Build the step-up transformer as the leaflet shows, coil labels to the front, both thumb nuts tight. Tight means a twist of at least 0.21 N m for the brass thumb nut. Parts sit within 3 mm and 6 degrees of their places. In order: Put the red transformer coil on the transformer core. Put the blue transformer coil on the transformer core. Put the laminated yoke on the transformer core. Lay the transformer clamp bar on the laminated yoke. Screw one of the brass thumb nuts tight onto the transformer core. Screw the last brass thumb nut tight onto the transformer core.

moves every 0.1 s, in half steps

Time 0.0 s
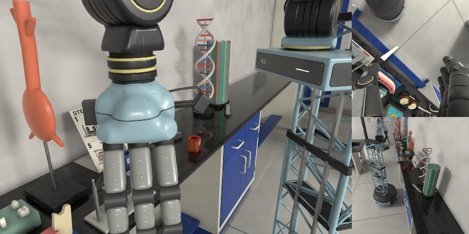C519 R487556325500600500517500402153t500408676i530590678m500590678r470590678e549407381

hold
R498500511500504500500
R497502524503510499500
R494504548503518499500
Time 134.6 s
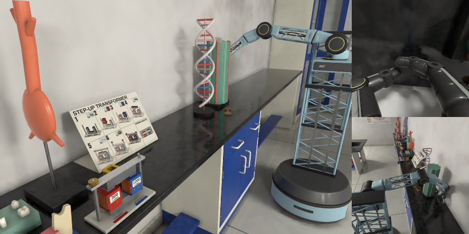C519 R589638789501600497449498414042t500467658i530478654m500531660r470623658e677505754

R453514454i500499496
R458512455498502499500i500499496
R466508460i500499496
R473508467i500499496
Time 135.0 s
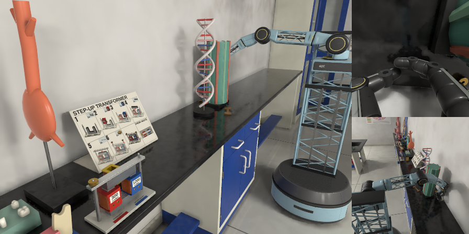C519 R580641780503600496448498415042t500467658i530476649m500531660r470623658e672513748

R477504472i500499496
R481504474i500499496
R487502480i500499496
Ri500499495
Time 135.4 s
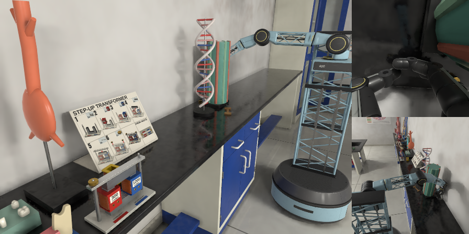C519 R576642775503600496448498415042t500467658i530475644m500531660r470623658e670516744

Ri500499495
Ri500499495
Ri500499495
R500502500i500500496
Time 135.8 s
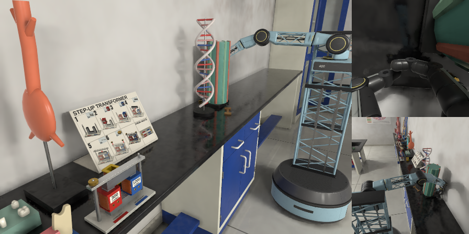C519 R576642774502600496448498415042t500467658i530474637m500531660r470623658e670516744

R500508500i500500496
R500512500i500500496
R501512498i500500495
R500508500i500500495
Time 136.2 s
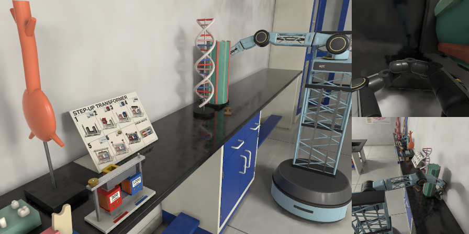C519 R576644774502600496448497415042t500467658i530473631m500531660r470624657e670517744

Ri500500496
Ri500500496r500498502
Ri500500496r500496504
R501502498i500500496r500495505
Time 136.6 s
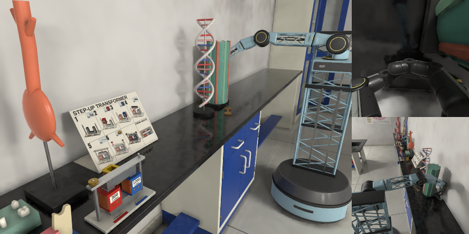C519 R576644775501600495448497415042t500467658i530474626m500531660r470624657e670518745

R501500498i500501496
R501494498i500501496r500499500
R499492497i500501496r500504496
R497494498i500501497
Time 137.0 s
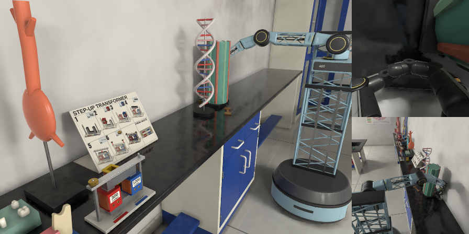C519 R576643774502600496448497415042t500467658i530475621m500531660r470625657e670517745

R495502497i500500498r500502498
R497508498r500498502
R503510502r500497503
R510506511
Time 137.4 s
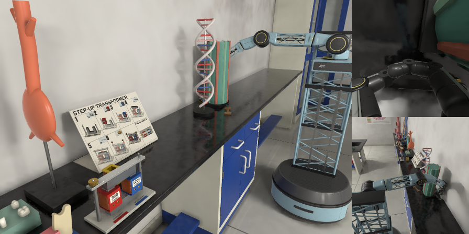C519 R575644774502600496448498415042t500467658i530475619m500531660r470627655e669519744

R514502518r500494505
R518500523r500493506
R521500527r500492507
R524500529r500489509
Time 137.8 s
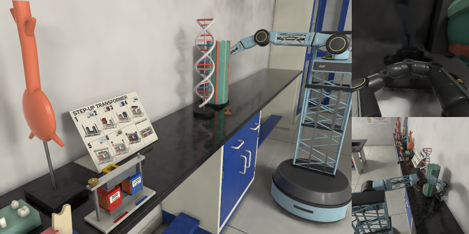C519 R579644779502600496448497415042t500467658i530475619m500531660r470625657e671517747

R523502528r500488509
R521502527r500489509
R524504526r500490508
R525504528r500492507
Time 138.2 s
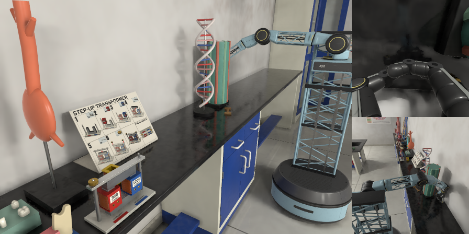C519 R583644784501600495448496415042t500467658i530475619m500531660r470622659e674514751

R525504528r500492506
R525502528r500493506
R529504530r500496503
R534502536r500497503
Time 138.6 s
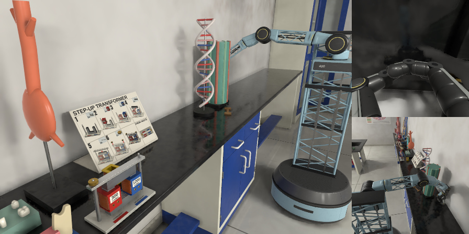C519 R588644790501600495448496415042t500467658i530475619m500531660r470624658e676512755

R538502540r500500499
R541502544r500500499
R539502543r500502498
R541500544r500498502
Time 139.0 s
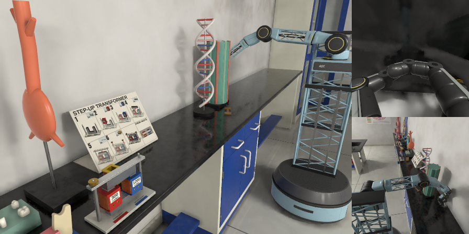C519 R596644799502600496448497415042t500467658i530475619m500531660r470627654e680510760

R539500543r500495505
R539498543r500493507
R538500540r500492507
R537500539r500489509
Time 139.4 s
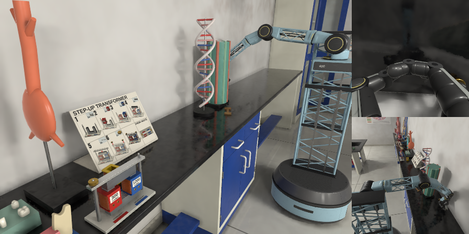C519 R604644808501600495448497415042t500467658i530475619m500531660r470624657e684507765

R531502533r500490508e520500524
R522502525r500496503e517500518
R514500516r500504497e506502509
Rr500506495
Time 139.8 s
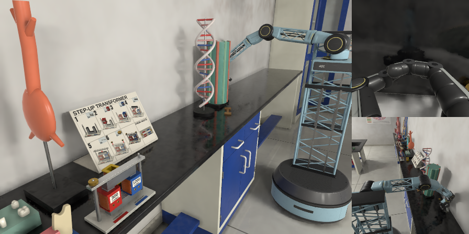C519 R608644813502600496448498415042t500467658i530475619m500531660r470619662e688507769

Rr500505496
Rr500503497
hold
R499494497
R497486493
